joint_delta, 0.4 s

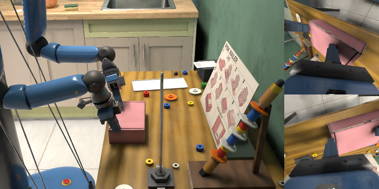R joints -13 -11 111 8 -84 11, 413 -109 77, 25 19 -95, -6 98 18, 0. L joints -9 -15 108 34 -71 13, 403 46 84, 29 -58 -76, -5 78 -62, 0. Torso joints 687. Base. Camera 600 -1089 753, -8 88 -48, 100 8 -2

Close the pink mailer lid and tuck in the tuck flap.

R498500488496510501500 L499502487501506496500 B500500500
